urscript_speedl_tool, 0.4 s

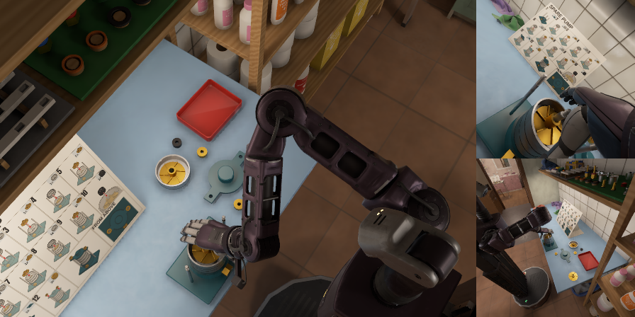R -58 1179 302, -7 100 3, -92 -7 39, 81, tips 13 -24 96, 18 102 96, 3 103 97, -10 103 94, -24 97 78. Base. Camera 1305, 1 91 41, 100 -1 0

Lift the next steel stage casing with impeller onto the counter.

speedl(in_tool([0.000, -0.002, 0.032, 0.00, 0.00, 0.00]), a=5)
rq_move(0)
set_thumb([0.000, 0.000, 0.000])
set_index([0.000, 0.000, 0.000])
set_middle([0.000, 0.000, 0.000])
set_ring([0.000, 0.000, 0.000])
set_little([0.000, 0.000, 0.000])
set_base([0.000, 0.000, 0.000])
